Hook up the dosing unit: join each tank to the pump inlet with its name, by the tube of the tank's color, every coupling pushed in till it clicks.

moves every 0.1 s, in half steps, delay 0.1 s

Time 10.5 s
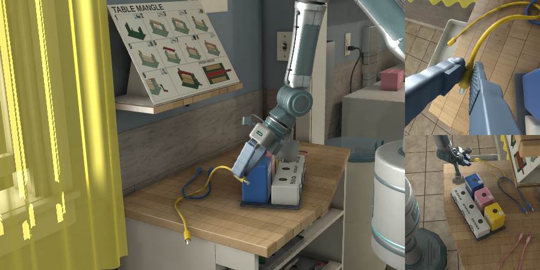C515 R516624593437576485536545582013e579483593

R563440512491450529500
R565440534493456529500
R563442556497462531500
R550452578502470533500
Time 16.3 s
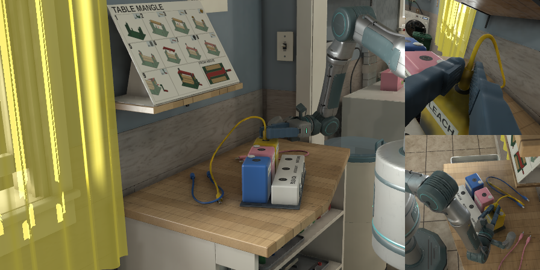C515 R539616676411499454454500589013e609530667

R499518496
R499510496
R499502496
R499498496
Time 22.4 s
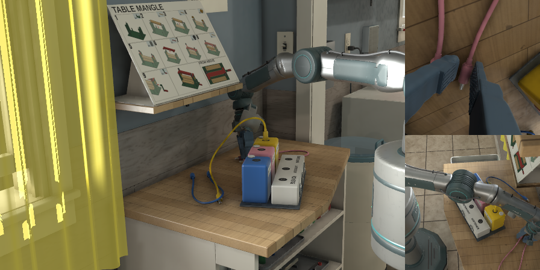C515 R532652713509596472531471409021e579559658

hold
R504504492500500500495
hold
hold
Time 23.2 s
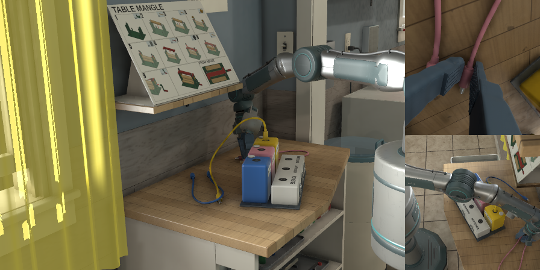C515 R533653713509596473531471409014e579558658

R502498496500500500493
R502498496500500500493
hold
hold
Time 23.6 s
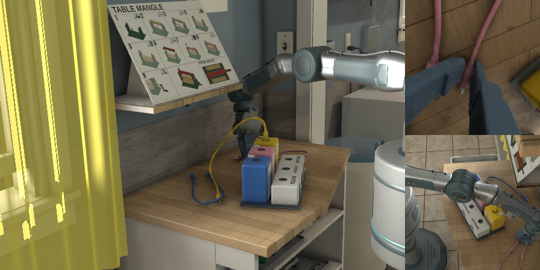C515 R533653713510596473531471409013e579558658

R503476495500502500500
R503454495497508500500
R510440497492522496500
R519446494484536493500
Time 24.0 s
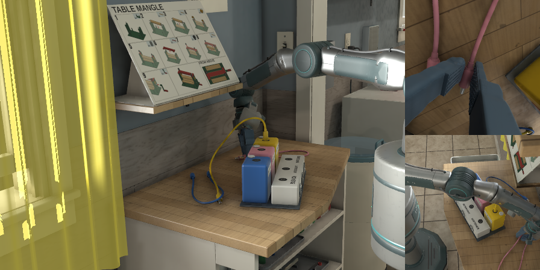C515 R533648713509595471527469409014e579555658

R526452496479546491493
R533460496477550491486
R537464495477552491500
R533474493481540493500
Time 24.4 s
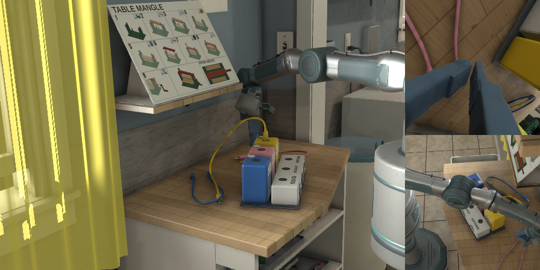C515 R538639713502589455493456411004e585559662

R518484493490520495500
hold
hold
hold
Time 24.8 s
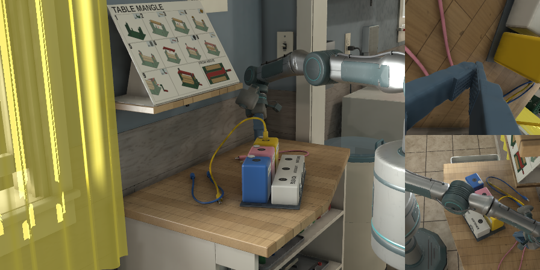C515 R541637713498586450480450416000e589562664

R503476495500498500522
R500452494501496502500
R493436498507488505500
R484434500512476508500
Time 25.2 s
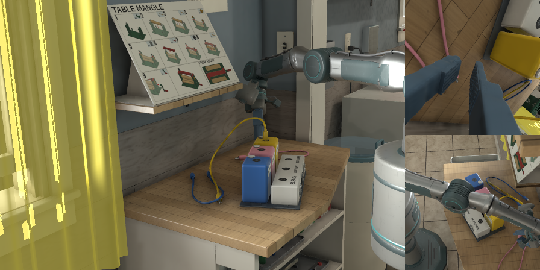C515 R541631714498587450482451415022e588560664

R469460500518466511500
R456496501520460514500
R449536496522458513500
R451560489518462509500
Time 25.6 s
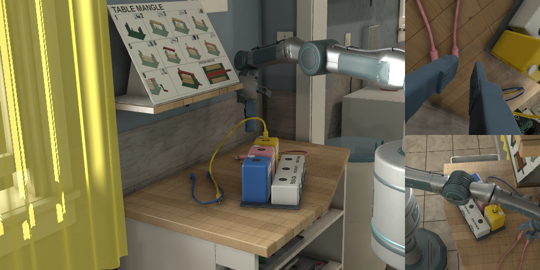C515 R533626715502592462509462408022e584554661

R463566481515470503500
R479566481512480498500
R492550481507490496500
R500542482503496497500
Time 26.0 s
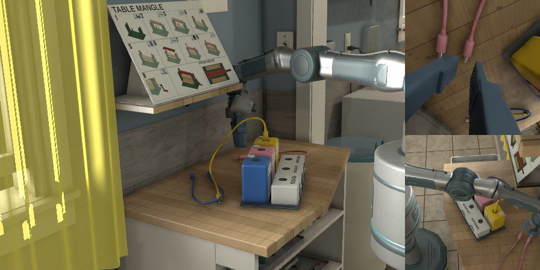C515 R526640713508596471528470409022e578558657

R502522487
hold
hold
hold
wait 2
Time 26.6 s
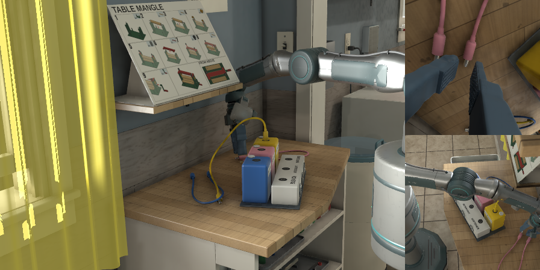C515 R525645711509596472528471409022e576559656

R505496493
hold
hold
hold
R519506497500498500500
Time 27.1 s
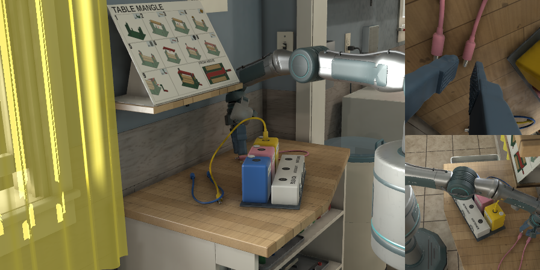C515 R526644711509596472528471409022e576558656

R533516501500496500500
R537526500
R529532497
R519530492
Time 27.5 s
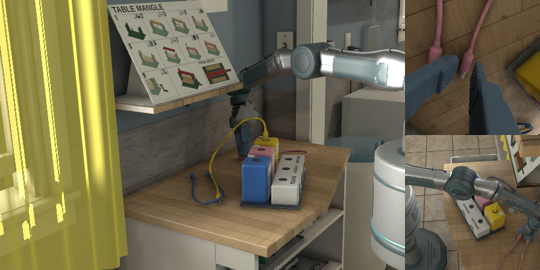C515 R530648712509596472530471409022e578555657

R511522491
R505510493
hold
hold
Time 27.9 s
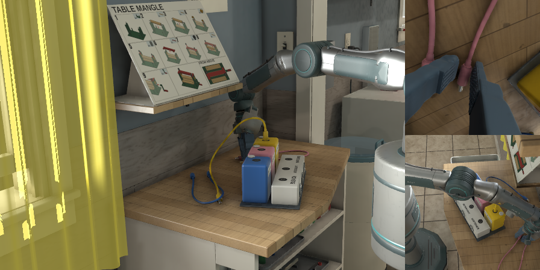C515 R533653712509596473530471409022e579554658

R505504493499500498494
hold
hold
hold
hold
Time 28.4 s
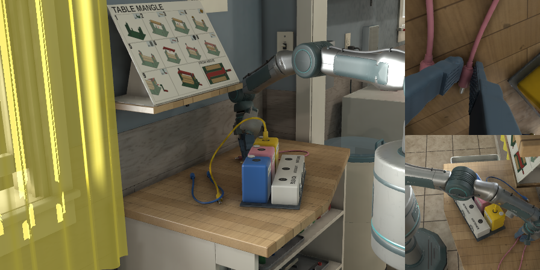C515 R533653711509596472530471409016e579555658

R500498494500500500492
R500498494500500500492
R500498494500500500493
R502498496500500500493
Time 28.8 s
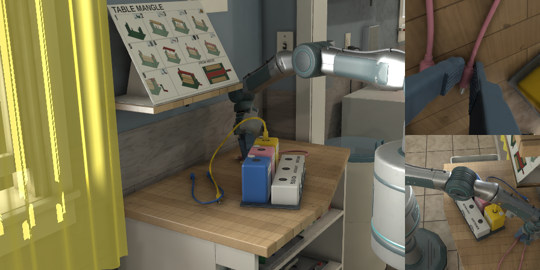C515 R533653711509596472530471409013e579555658

R502498496500500500493
hold
hold
R502476496500502500500
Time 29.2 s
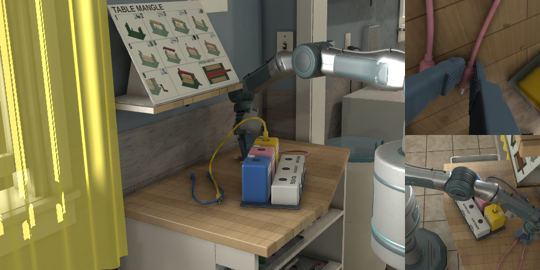C515 R533653711510596472530471409013e579555658

R503456495497506500500
R510442497492522496500
R519446497485536494500
R525452502481546493500
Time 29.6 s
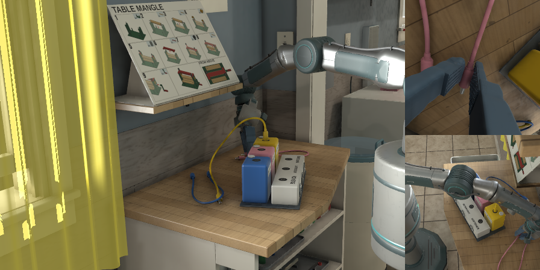C515 R534645711508594468519467408013e580551658

R530458501478550493500
R536466499477552491500
R538468499475552489500
R539472496474550488500
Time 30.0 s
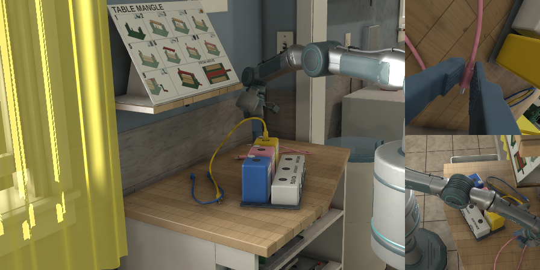C515 R540637712498588452483452414013e587555663

R539474493473550489500
R538474489471548488500
R538472486470546486500
R536472480467544483500
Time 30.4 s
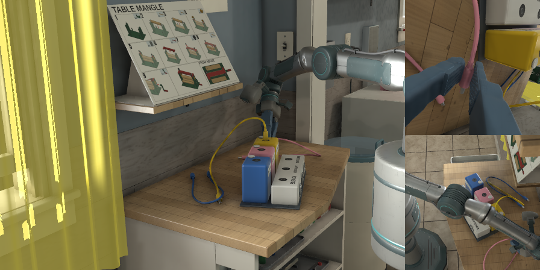C515 R548633712485577438451440437013e595558668

R535470473465542483500
R531468463462538483500
R528466455459534482500
R524464448456532482500
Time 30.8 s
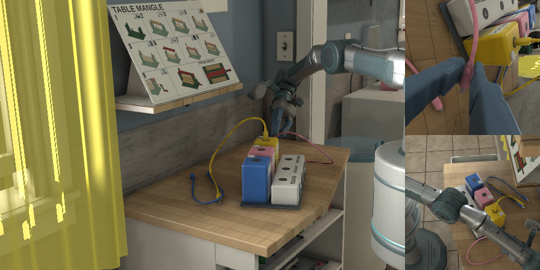C515 R555627707473561426429435473013e603555671

R523464444456532482500
R520464441456530482500
R517466436455530481500
R512472434453530482500
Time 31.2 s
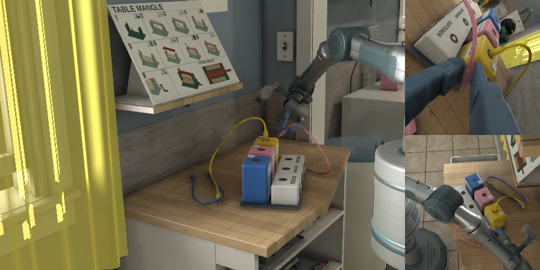C515 R559620695461540417419443511013e608545671

R510476434453528482500
R505482435456528482500
R498490436456530482500
R495498439456530482500
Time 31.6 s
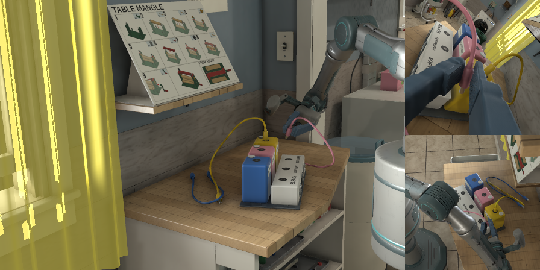C515 R561616682446518418419464546013e613537671

R492508444458530481500
R489516457463528481500
R488524468469524485500
R490532479478518490500
